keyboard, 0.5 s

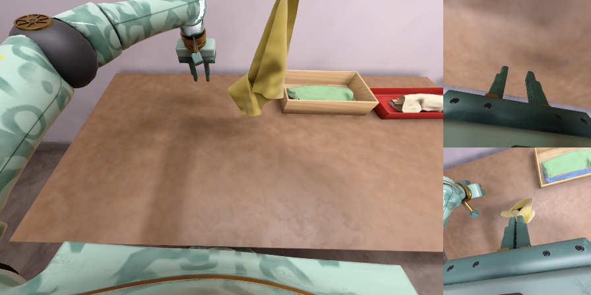R 109 44 368, 2 94 34, 100 -1 -5, 2. L -71 342 517, 4 99 16, -100 3 7, 33. Base. Camera 479, 0 84 54, 100 0 0

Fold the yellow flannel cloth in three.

-
